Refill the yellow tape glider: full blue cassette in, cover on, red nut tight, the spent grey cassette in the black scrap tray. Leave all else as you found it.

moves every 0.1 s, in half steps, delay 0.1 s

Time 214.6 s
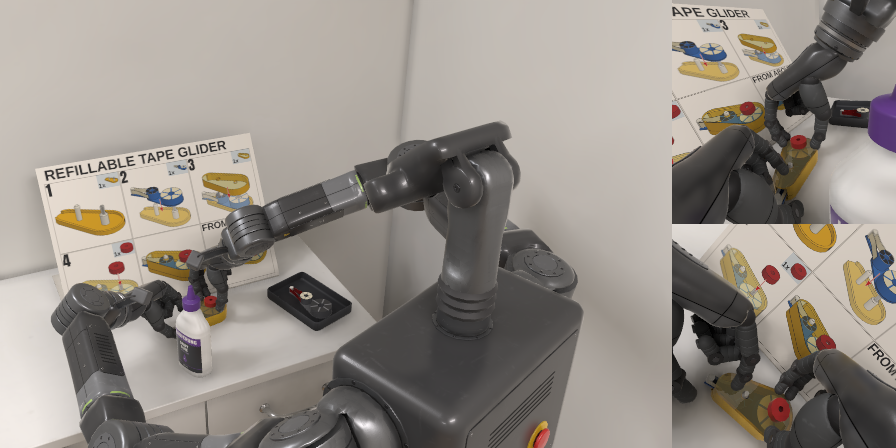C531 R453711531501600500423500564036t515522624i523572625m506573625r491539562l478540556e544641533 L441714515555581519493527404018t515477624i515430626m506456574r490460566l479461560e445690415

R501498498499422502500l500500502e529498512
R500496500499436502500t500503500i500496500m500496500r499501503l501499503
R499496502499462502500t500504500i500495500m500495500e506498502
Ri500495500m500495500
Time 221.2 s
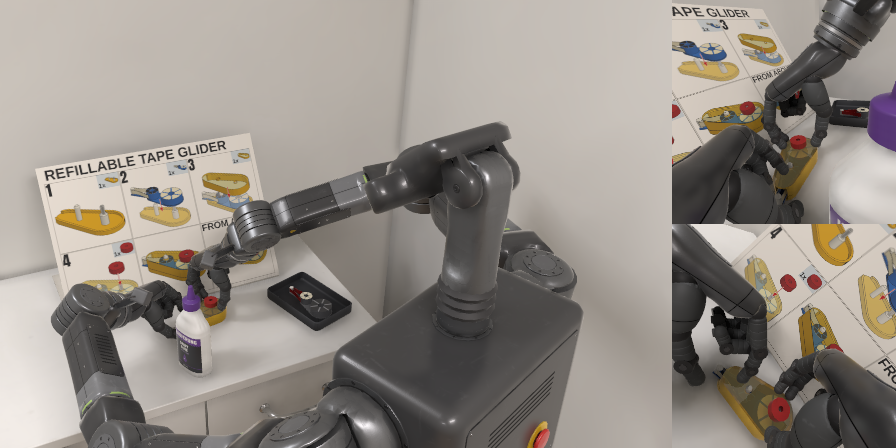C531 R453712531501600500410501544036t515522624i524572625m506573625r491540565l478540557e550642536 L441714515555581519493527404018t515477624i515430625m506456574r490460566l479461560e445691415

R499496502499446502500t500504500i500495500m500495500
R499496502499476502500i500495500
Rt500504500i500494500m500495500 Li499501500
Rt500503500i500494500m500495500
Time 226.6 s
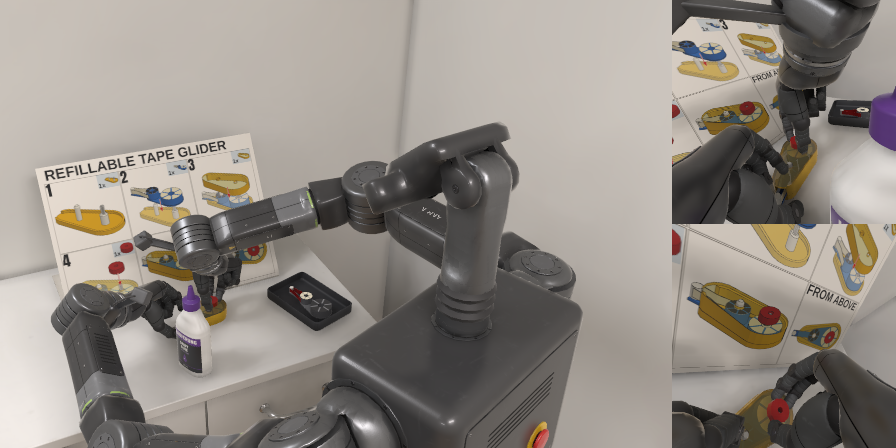C531 R452711532500600500522500598018t513529624i525562625m506562625r490540558l479540553e524646520 L441714515555581519493527404019t515477624i515429625m506456574r490460566l479461560e445691415

R503498500498490499500t500498500i500501500m500501500
R500498500500450497500t501498500i500502500m500502500 Li500503500
R500498500500410500500t501495500i500507500m500507500r500500501l500500501
R503498500500390500500t501494500i500508500m500510500r500500502l501500502
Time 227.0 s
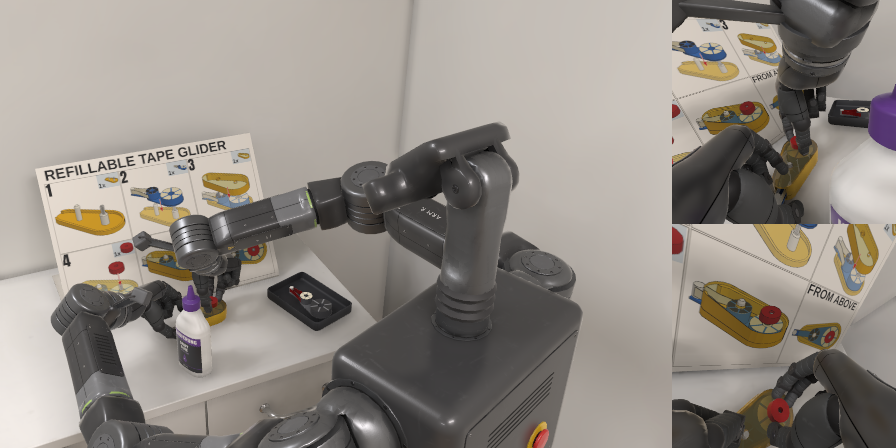C531 R452711531501600500511500599023t513526624i524564625m506564625r490540560l478539554e525646521 L441714515555581519493527404019t515477624i515429625m506456574r490460566l479461560e445691415

R506498499500384500500t501497500i499506500
R503498500499382502500t501499500m500503500r500500502
R503498500499388502500r500500502l500500502
R503498500499400502500e556494525
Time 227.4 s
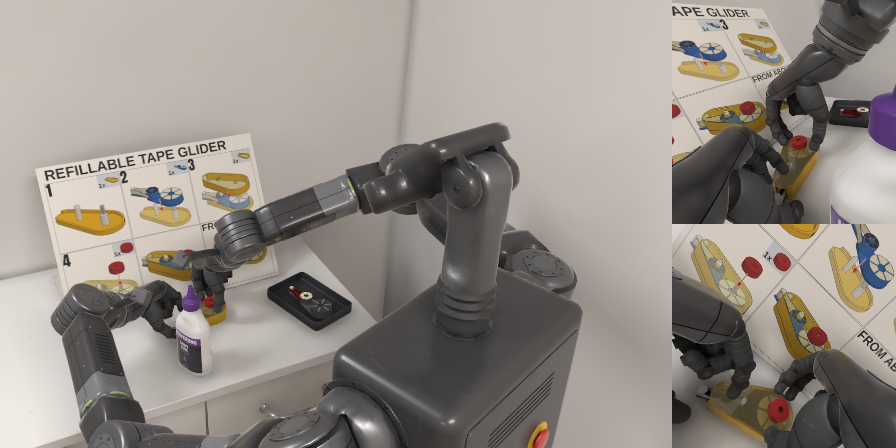C531 R452711531501600500428500569036t515522624i524571626m506573625r491540562l479539556e546643534 L441714515555581519493527404019t515477624i515430625m506456574r490460566l479461560e445691415

R501498498499416502500r500500502
R500498500499426502500t500502500i500497500m501498500r500500503l500500503e520494507
R500498503499452502500t500505500i500495500m501495500
R499496502499480502500i500495500
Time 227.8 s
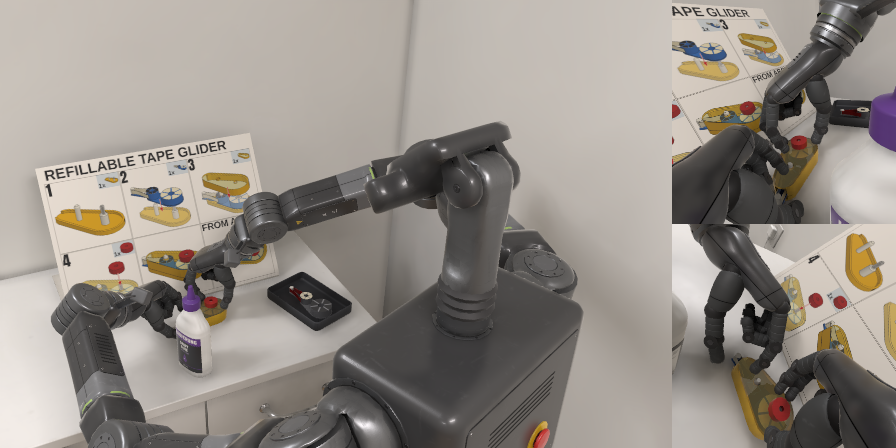C531 R453712531501600501402500518033t515522624i523570626m506571625r491540565l479539559e552641536 L441714515555581519493527404019t515477624i515430625m506456574r490460566l479461560e445690415

Rt500504500i500495500m500495500 Li499502500
Rt500503500i500495500m500495500
Rt500503500i500495500m500495500
Rt500504500i500494500m500495500
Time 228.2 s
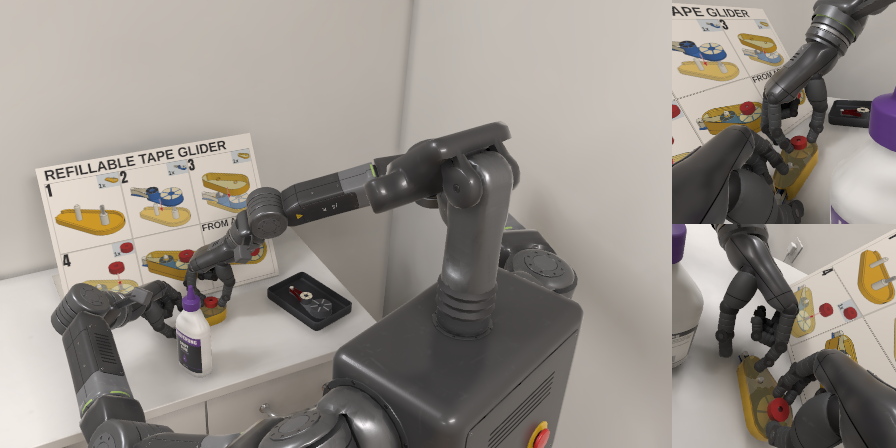C531 R452711531500600500401500513023t515527624i524565626m507566625r491540566l479539560e552642536 L441714515555581519493527404019t515477624i515430625m506456574r490460566l479461560e445690415

Rt500499500i500498499m500499499
Rt500506498i499496498m499497498r500500499l500500499
R503498500500502500500t501513496i499494497m499495497r500500497l500500497
R503498500500526500500t502518495i499491497m499492497l501500497e497510500
R501498498500554500500t502516496r500500497e491516498
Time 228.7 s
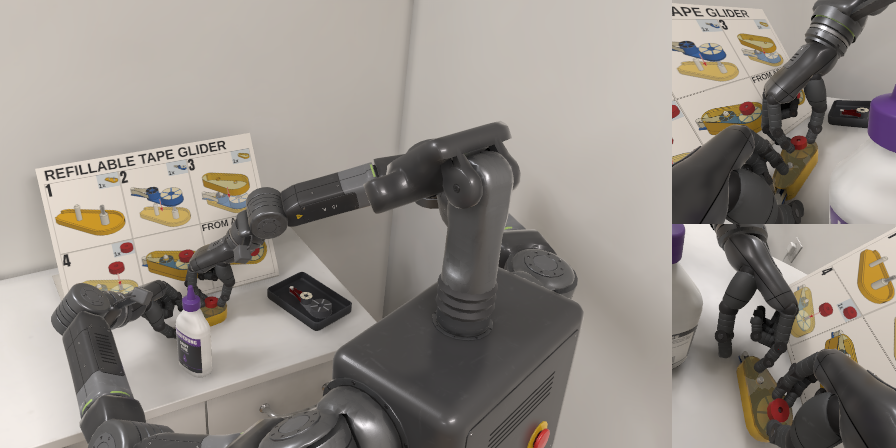C531 R453711531500600500401500516019t515529624i524563625m506563625r491540564l479539558e552642536 L441714515555581519493527404019t515477624i515430625m506456574r490460566l479461560e445690415

R500498500502572501500r500500497l501501497
R498498499502588501500
R498498499500606500500r500500497
R498498499500614500500r499500497l500500498
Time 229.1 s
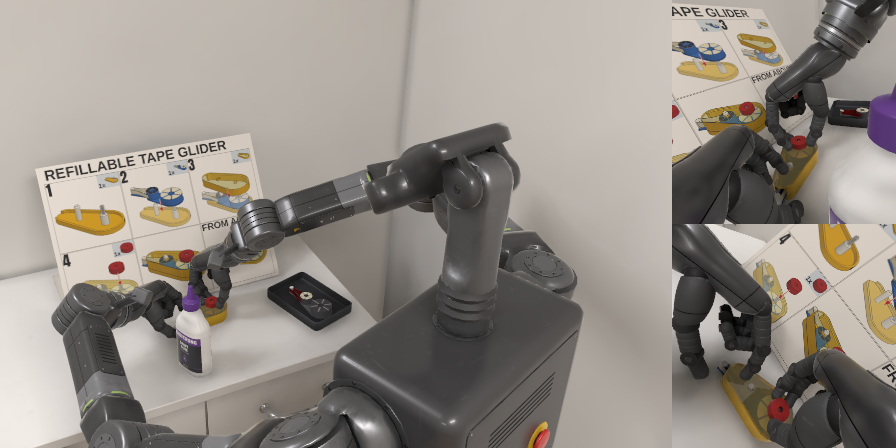C531 R453711532500600500425500566018t515530624i524562625m506562625r491540561l479540555e544643533 L441714516555581519493527404019t515477624i515429626m506456574r490460566l479461560e445691415

R498498499501616498500
R500498497501616498500i498492498r500501497l500500498
R500498497501614498500t502513496i498493498m500494498
R501498496500582500500t501506499i499497499m500498499r500501500
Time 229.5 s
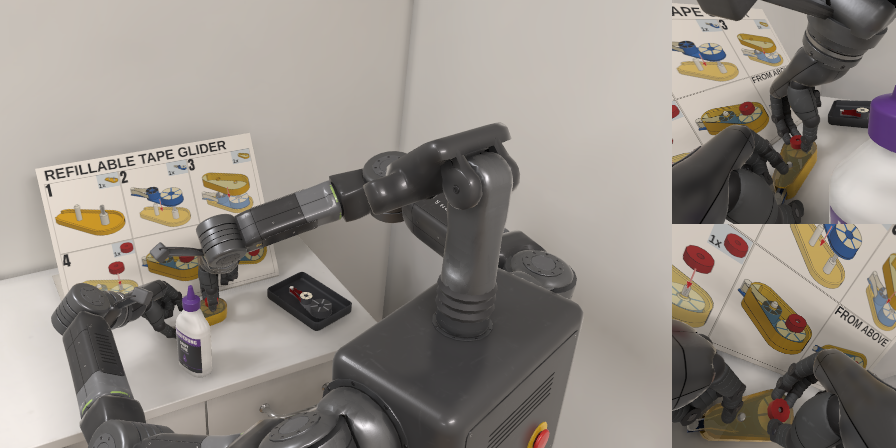C531 R452711532500600500488500599018t514529624i524562625m506562625r490540558l479540553e531645525 L441714516555581519493527404019t515477624i515429626m506456574r490460566l479461560e445691415

R502498497498538499500t500499500i501500500m500501500r500499502l500500501
Ri501501500
R503498500500496500500t501498500i500502500m500501500
R503498500500460500500t501498500i500502500m500502500
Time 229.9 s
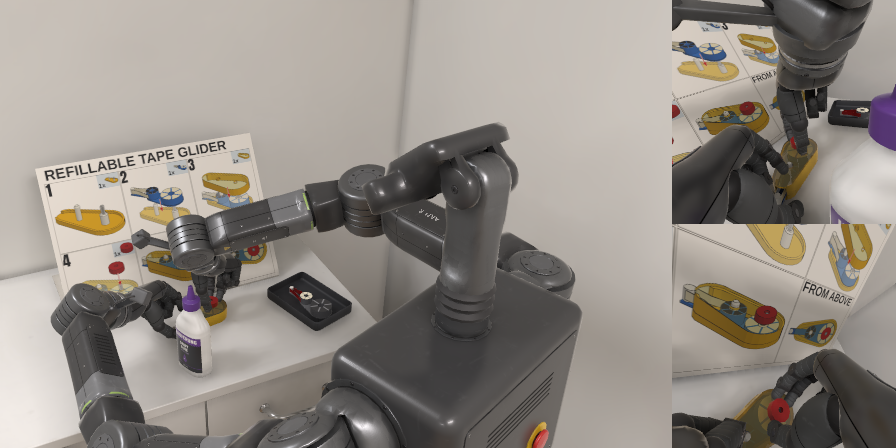C531 R452711531500600500524500597021t514528624i525563625m506564625r491540559l479540553e523647519 L441714515555581519493527404019t515477624i515429626m506456574r490460566l479461560e445691415

R502498501500418500500t501495500i500505500m500505500 Li500504500
R503498500500392500500t500495500i500507500m500508500r500500503l501499502 Li500504499
R503498500500384500500t500496500i499506500m500506500l501498503
R503500500500384500500
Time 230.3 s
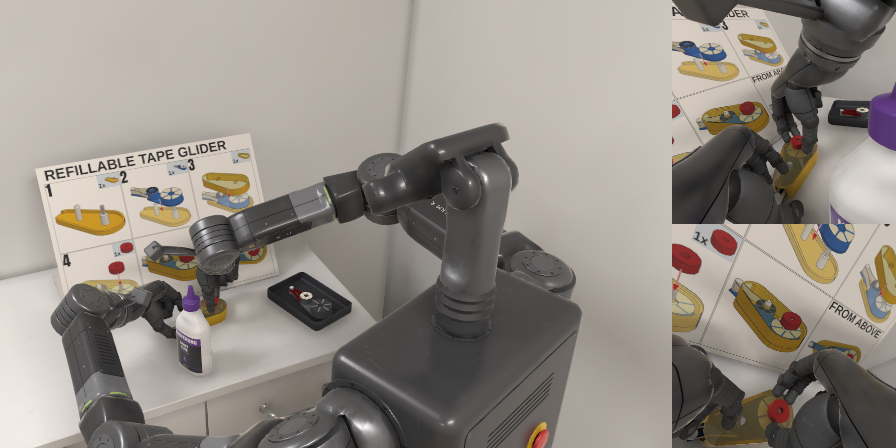C531 R452711531501600500466500594032t514523624i525569625m506570625r491539561l479539554e538643530 L441714515555581519493527404019t515477624i515429626m506456574r490460566l479461560e445691415

R501498498499386502500r500500502l500500502
R501496498499398502500r500500502l500500502e562492527
R501498498499414502500m501500500e538478513
R501498498499426502500t501500500i500499500r499501503l500501503e521476506
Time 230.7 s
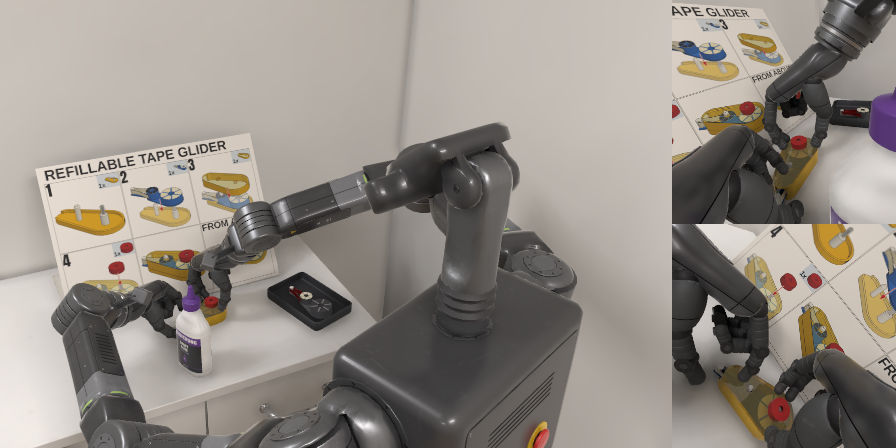C531 R453711531501600501410500544035t514522624i524571625m506572625r491539564l479538557e550641536 L441714516555581519493527404019t515477624i515430625m506456574r490460566l479461560e445690415

R500496500499446502500t501505500i500495500m500495500l500501502
R499496502499472502500m500495500e504496501
Ri500495500m500495500 Li500504500
Rt500504500i500495500m500495500
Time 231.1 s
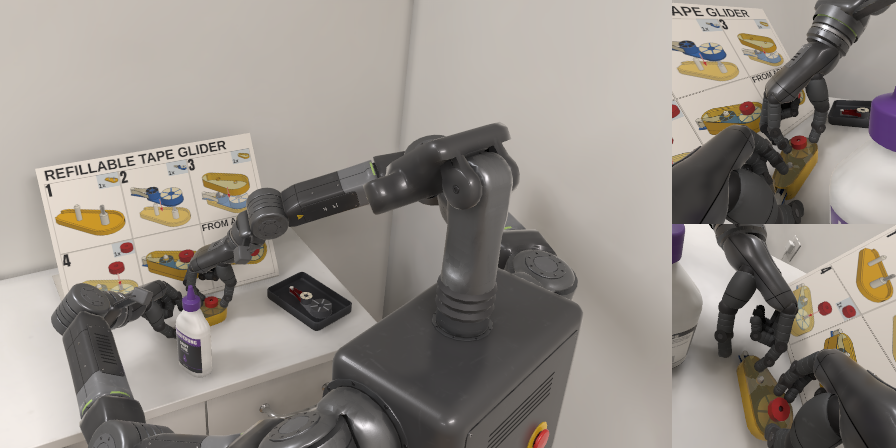C531 R453711532500600500401500514028t515525624i524568625m506568625r490540566l479539560e552640536 L441714516555581519493527404019t515477624i515430625m506456574r490460566l479461560e445691415

Ri500495500m500495500
Rt499503500i500495500m500495500
Rt500499500i500500499m500495500
Rt500505499i499497499m500498499 Li499504500
Rt501512497i499494498m500496498r500500497l500500498
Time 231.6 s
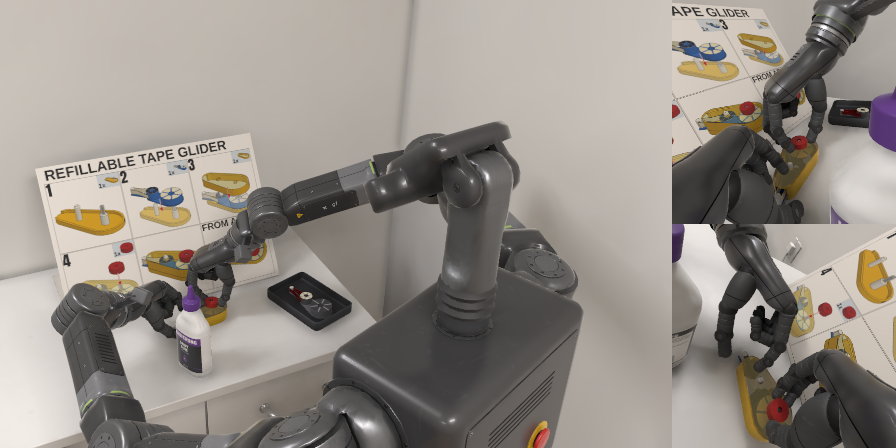C531 R453711532500600500401500514021t515527624i524564625m506562626r490540566l479539560e551639536 L441714516555581519493527404019t515477624i515430626m506456574r490460566l479461560e445690415

R501500498500518500500t501516496i499492498m500495497l501500497e496504499
R501500498500546500500t501512497i499494498m500496498e494522501
R500498497500566500500i499493498m499495498r500500497l501501497e488534499
R500498500500580500500t502513496m499494497e473536492
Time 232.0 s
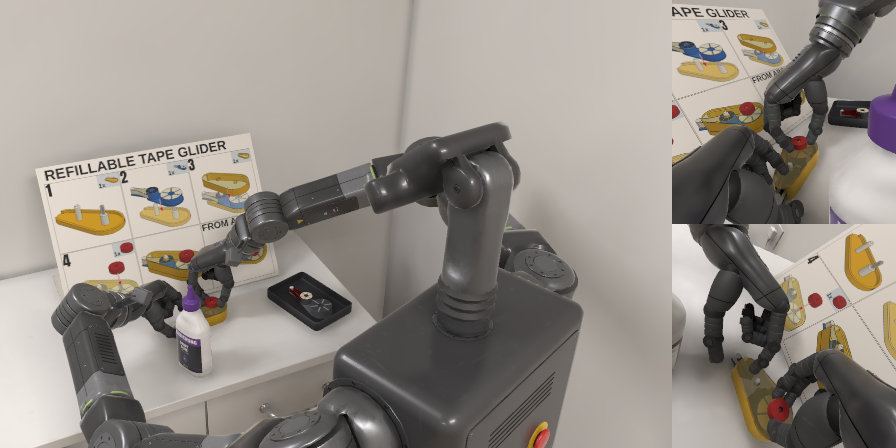C531 R453712531500600500408500540019t514529624i524563625m506563625r490540563l479539557e551643536 L441714516555581519493528404019t515477624i515430626m506456574r490460566l479461560e445691415

R500498500500596500500t503514496i499492498m499493497r500500497l500500498 Li500503499
R500498500501610498500t503516495i498491498m500492497r500500497l500500498
R498498499503618500500l500500498
R498498499503618500500r500501497l500501498
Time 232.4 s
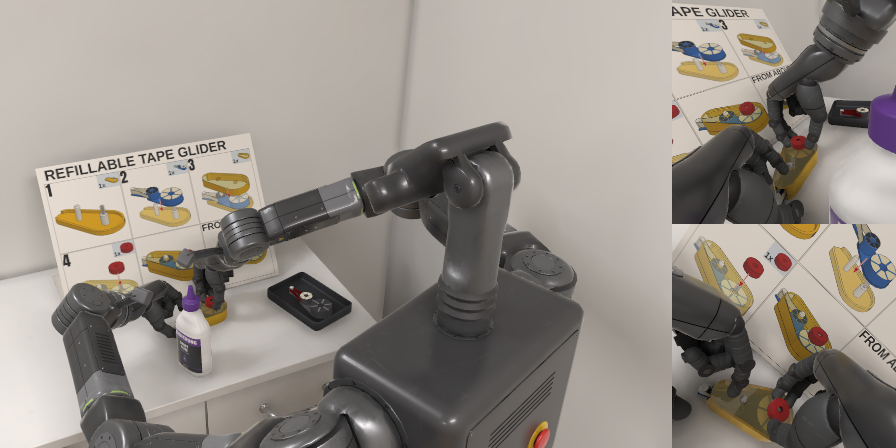C531 R453711532500600499451500587018t515529624i524562625m506562625r490540560l479540554e542645532 L441714516555581519493527404019t515477624i515430625m506456574r490460566l479461560e445690415

R501498498501616498500t503517495l500501498
R502498497500598497500t501510498i499495499m500496499r500500499l500500499 Li499504499
R502498497500556497500t500501500i500499500m500499500r500499501l500499501
R501498498500520500500t500499500i500501500m500501500
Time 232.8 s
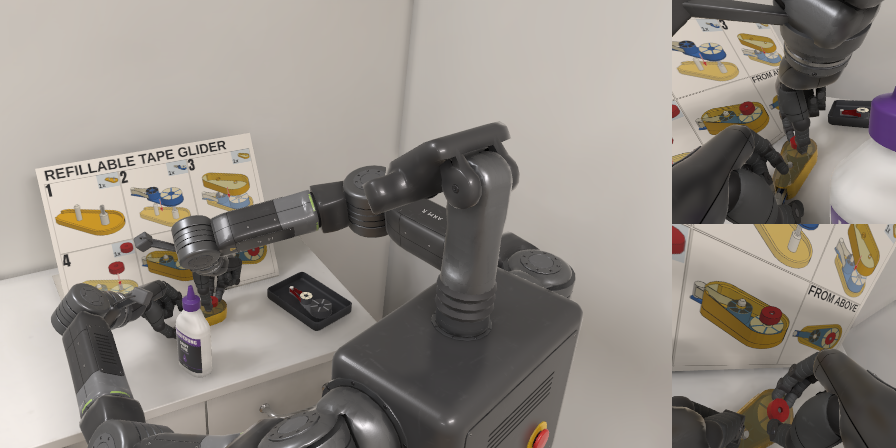C531 R452711531500600500524500597019t514529624i524563626m506563625r490540558l478540552e523649519 L441714515555581519493527404019t515477624i515430625m506456574r490460566l479461560e445690415

R503498500500502500500t501499500i500502500m500501500
R501498498500476500500t501498499m500502499
R500498500500432500500t501498500i500503500m500503500
R502498501500398500500t500494500i500508500m500508500r500500502l501500502
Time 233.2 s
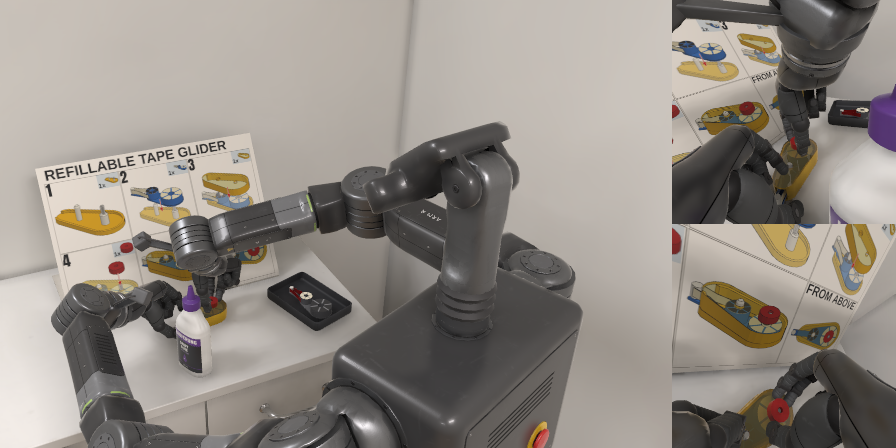C531 R452711531500600500513500599023t515527624i524565626m506564625r490540559l478540554e524648520 L441714515555581519493527404019t515477624i515430625m506456574r490460566l479461560e445690415

R504498501500386500500t500495500m500508500r500501503
R504498498497384500500t500497500m500505500r500500503 Li500503500
R501498498497384500500i500501499l500500502e585490544
R501498498499390502500r500500502
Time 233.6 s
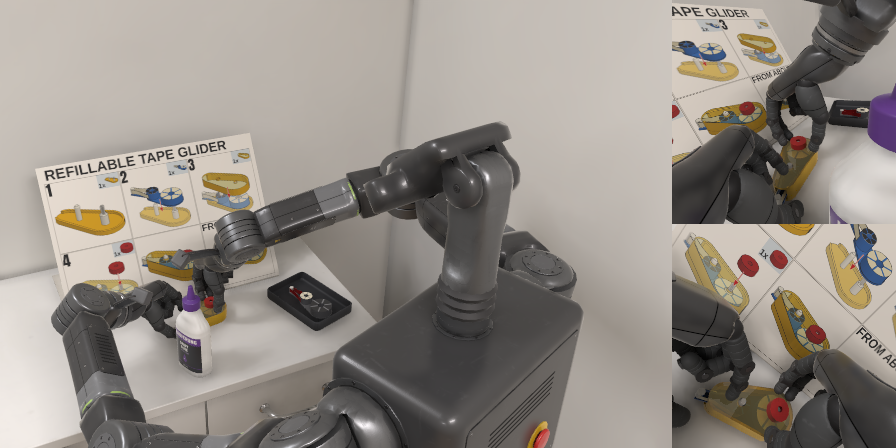C531 R453712531501600500430501571035t515522624i524572626m506572625r490540562l479540556e545644534 L441714515555581519493527404018t515477624i515430625m506456574r490460566l479461560e445691415

R501498498500406503500r500500502l500500502e548482519
R501498498499418502500r500500502l500500502e528476509
R499496502499436502500t500504500i500496500m500496500r500500503l501499503e513478502
R499496502500464503500m500495500
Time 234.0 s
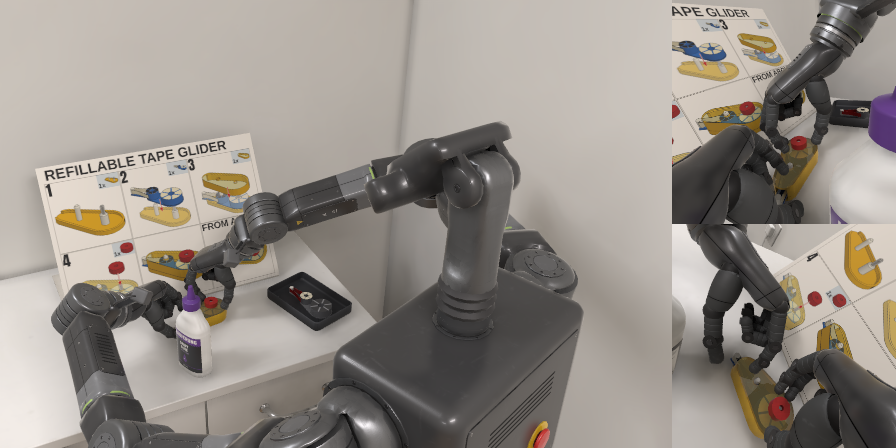C531 R453712531501600500402501520034t515522624i524571625m506571625r490540565l478539558e551641536 L441714515555581519493527404018t515477624i515430625m506456574r490460566l479461560e445690415

Rt500504500m500495500
R501500498500498500500t500504500i500496500m500495500 Li499502501
Ri500496500m500495500
Rt500504500m500495500 Li499501500
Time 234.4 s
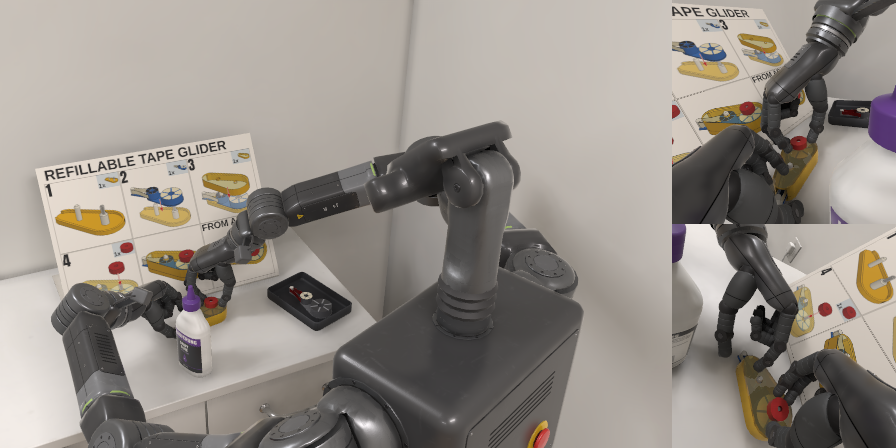C531 R453711531500600500401500514023t515527624i524566625m506565625r490540566l479539560e552641536 L441714515555581519493527404018t515477624i515431626m506456574r490460566l479461560e445690415

Rt500504500i500496500m500495500
Rt500501500i499500500m500499500
Rt501507498i499497499m500497498r500500499l500501499
R501500498500510500500t501514496i499494498m500494497r500500497l500500497
R501500498498536499500t501516495i499492498m500492496l501500497e496510499
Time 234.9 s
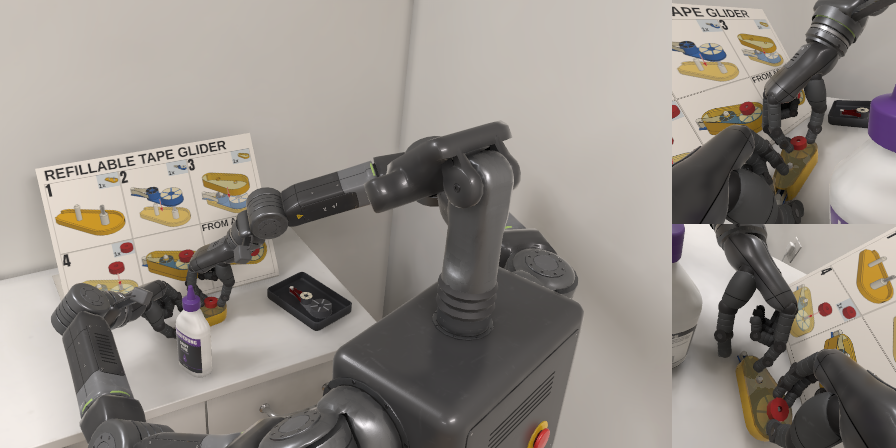C531 R453711531500600500401500515020t515529624i523564625m506563625r490540566l479539559e552641536 L441714515555581519493527404018t515477624i515430625m506456574r490460566l479461560e445690415

R501498498500560500500r500500497l501500497e490514497 Li499500500
R501498498500576500500t501510498i499494499m499493498r500500497l501501497
R500498500500592500500t502512497i499494498
R498498499500608500500t502514496i499493498m499492497r500500497l500500498
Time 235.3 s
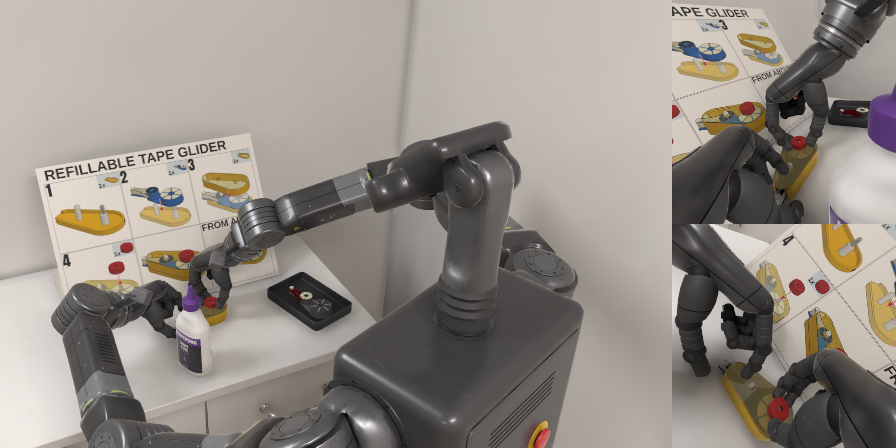C531 R453712531500600499417500556019t514530624i524564625m506562625r490540562l480539555e549642535 L441714515555581519493527404019t515477624i515430625m506456574r490460566l479461560e445690415

R498498499503614500500t503516495i499493498m500492497r500500497l500500498
R498498499503616500500l500500498
R500498500500618500500r500501497l500501498
R501498498500606500500t502511497i499495499m500494498r500501499
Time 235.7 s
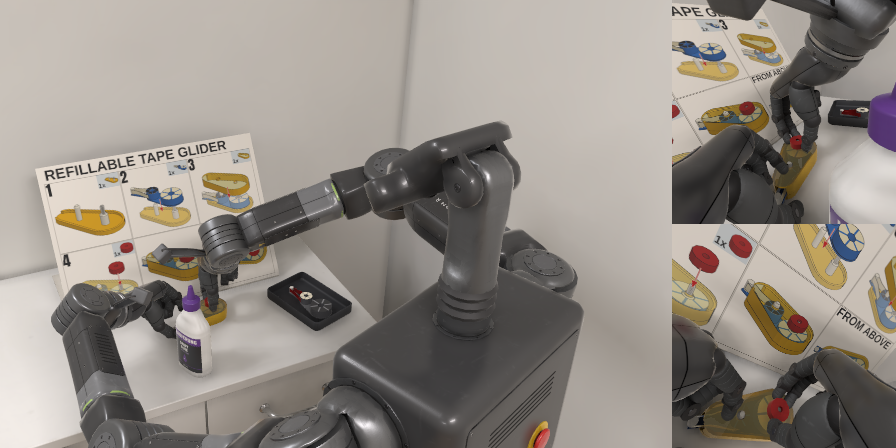C531 R453712532500600500484500599018t515530624i524563625m506562625r490540559l479540553e534643527 L441714515555581519493527404019t515477624i515429626m506456574r490460566l479461560e445690415

R501498496498568499500t500503499i500498499m500498499r500500501l500500501
R502498497498528499500t500499500i500501500m500501500 Li500503500
Rt500498500i500501500m500501500
R501498498500488500500t500498500i500502500m500502500
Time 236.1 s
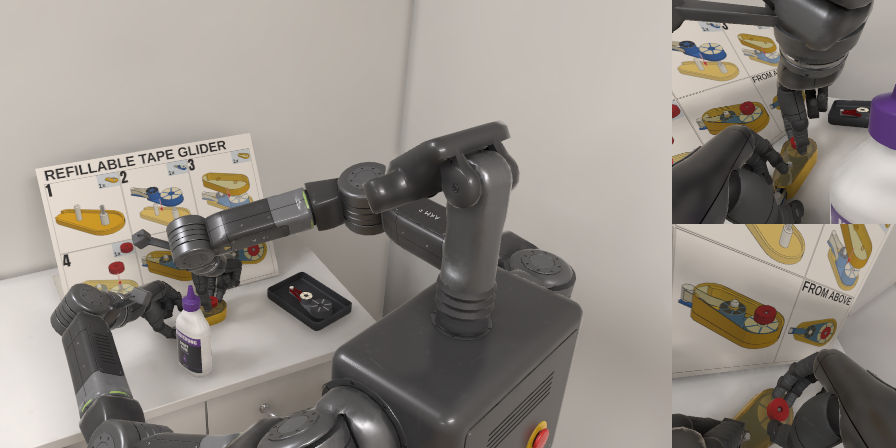C531 R453711531500600500525500597021t514528624i524564625m506563626r491540559l479540553e523646519 L441714515555581519493528404019t515477624i515429626m506456574r490460566l479461560e445690415

R500498500500446500500t500498500i500503500m500502500
R502498501500408500500t500494500i500507500m500508500r500500501l500500501
R504498501499388502500m500508499r500500503l500500503 Li499503499
R503500500499384502500t501496500i500504500r500500504 Li499504499
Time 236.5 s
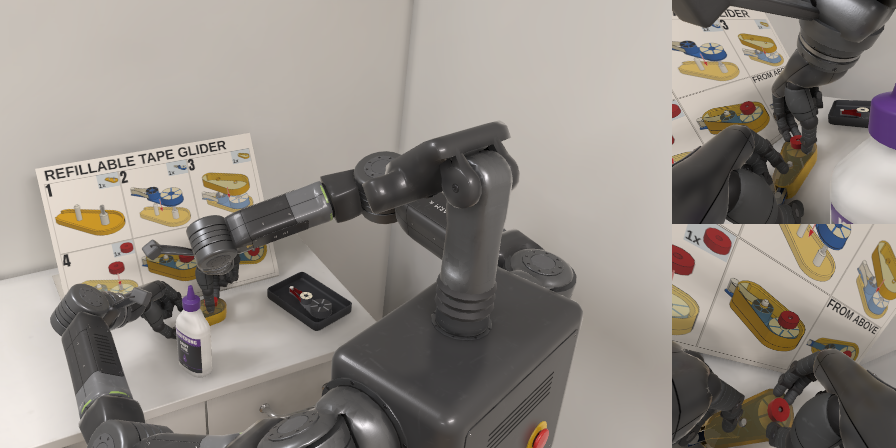C531 R452711531500600500480500598030t514524624i524569625m506569626r491540560l479540554e530644524 L441714515555581519493528404019t515477624i515429626m506456574r490460566l479461560e445690415

R503498500499384502500m500502500r500500504l500500503
R501498498500388500500r499501503e574494535
R501498498499404502500r500500502l500500502
R500498500499420502500m500499500r500500502e535496514
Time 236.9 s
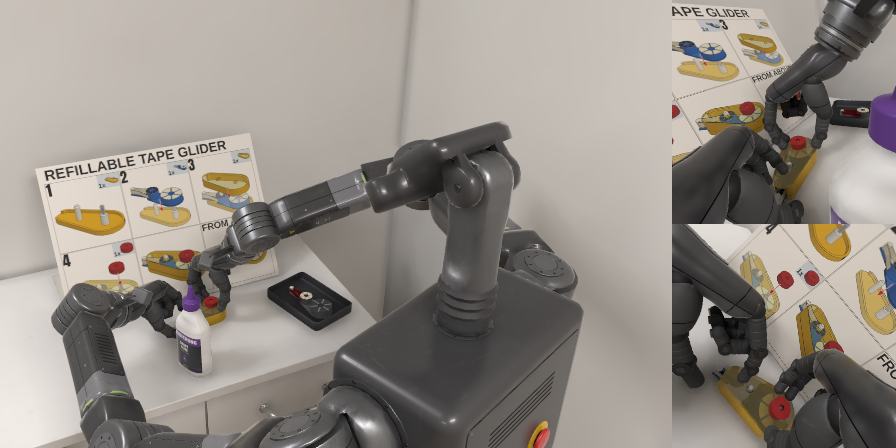C531 R453712531501600500412501547035t515522624i524572625m506572625r490540565l478540558e549642535 L441714516555581519493527404019t515477624i515429625m506456574r490460566l479461560e445691415

R502498501499430502500t500501500i500499500m500498500l501499502
R499496502499452502500t500504500i500495500m500495500e512502504
R500498500499478502500m500495500
Rt500504500i500495500m500495500 Li500504500
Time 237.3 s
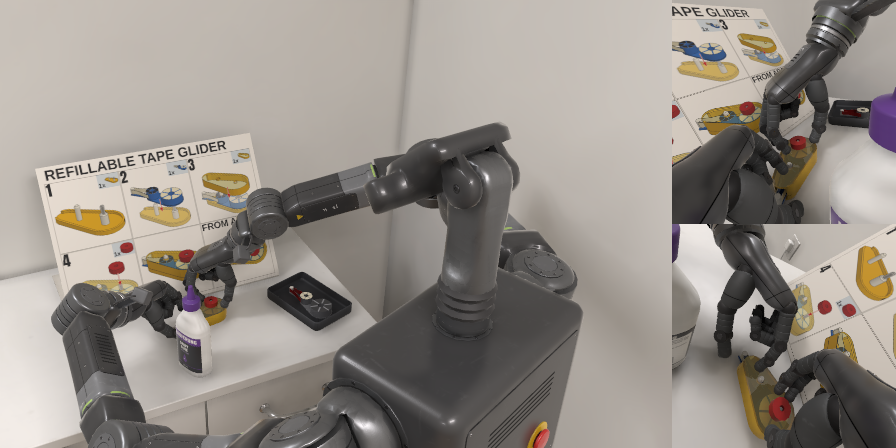C531 R453711532500600499401500514029t515525624i524568625m506568625r490540566l479539560e552642536 L441714516555581519493527404019t515477624i515430625m506456574r490460566l479461560e445691415

R501498498t500503500i500495500m500495500
Rt500503500i500495500m500495500
Rt500503500i500495500m500500499
Rt500504501i500499500m500502500 Li500504499
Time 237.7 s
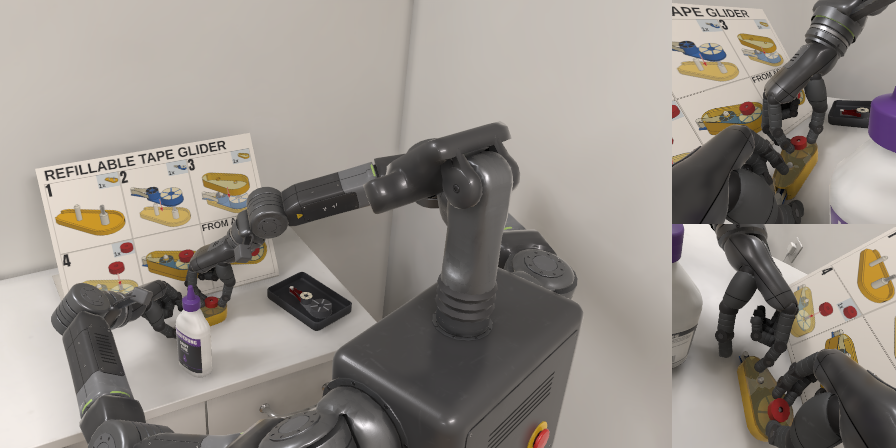C531 R453711531500600499401500514022t515527624i524564626m506564626r490540566l479539560e552642536 L441714516555581519493527404019t515477624i515430626m506456574r490460566l479461560e445691415

Rt500502499i499498499m500497499
Rt500507498i499495498m500494499r500500498l500501498
R501500498500502500500t500506498r500500497l500500497
R501500498500524500500t500508498e496504499
R501498498501550498500t500510497i499494498m500495498r500500497l501500497e490510497
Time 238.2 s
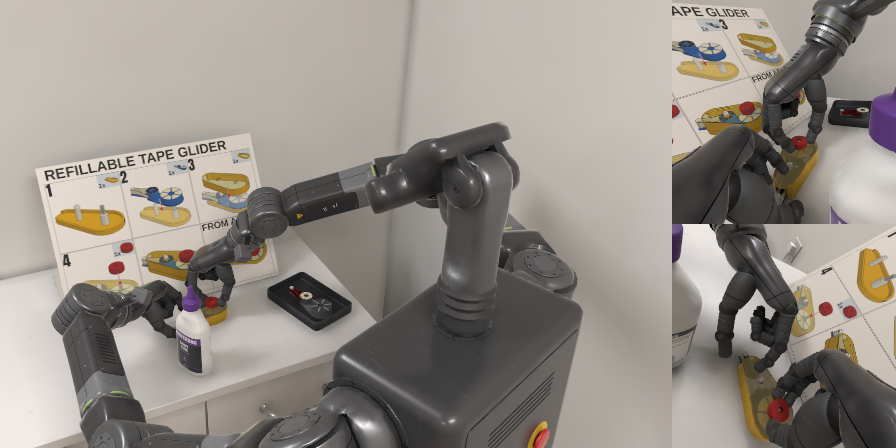C531 R453712531500600499401500514020t515529624i524563625m506563625r491540564l479539558e552642536 L441714516555581519493527404019t515477624i515430625m506456574r490460566l479461560e445691415

R501498498501568498500t501511497r500500497
R500498500502584501500m500494498l501501498
R500498500502600501500r500500497l500500498
R498498499500612500500t502513497i499493499m499493498l500500498
